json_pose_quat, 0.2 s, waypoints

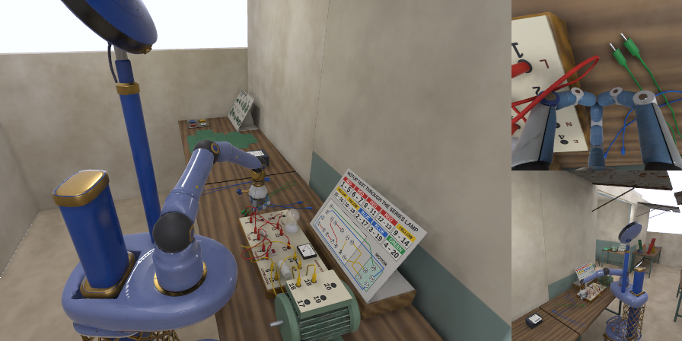R 283 541 51, 0 0 -100, 31 95 0, 4, tips 0 -10 132, 9 5 132, -9 5 132. Base. Camera 310 -622 909, -3 88 -48, 100 4 1
{"arm": {"position": [0.283, 0.541, 0.051], "rotation": [0.003, 0.155, 0.988, -0.001], "gripper": 0.004, "thumb": [0.000, -0.010, 0.132], "index": [0.009, 0.005, 0.132], "middle": [-0.009, 0.005, 0.132]}, "base": [0.000, 0.000, 0.000]}

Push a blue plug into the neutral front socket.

{"arm": {"position": [0.254, 0.538, 0.049], "rotation": [0.001, 0.062, 0.998, 0.000], "gripper": 0.005, "index": [0.009, 0.005, 0.133], "middle": [-0.009, 0.005, 0.133]}}
